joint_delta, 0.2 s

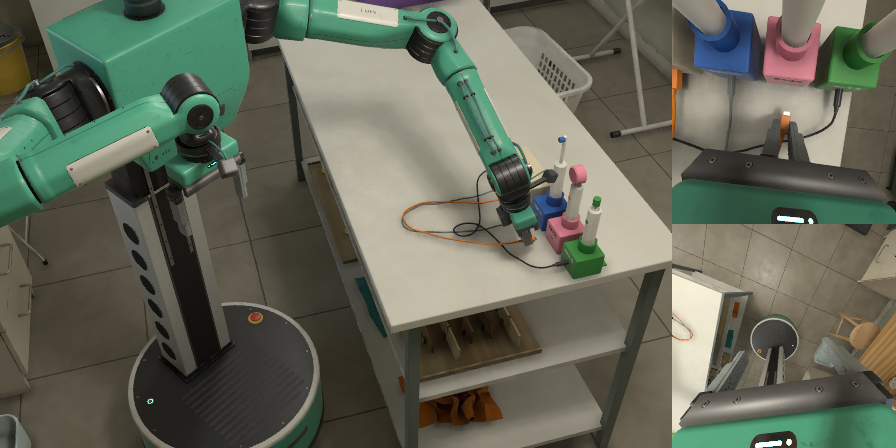R joints 112 49 -88 119 -68 99 -108, 462 -197 483, 0 0 -100, 0 -100 0, 110. L joints 69 49 -97 71 64 -61 88, 673 473 51, 16 24 -96, 81 -59 -1, 12. Torso joints 825. Base. Camera 1314 -726 1345, -53 50 -68, 72 69 -6

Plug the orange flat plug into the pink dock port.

R500500500501501500501500 L486482509442509515499488 B500500500
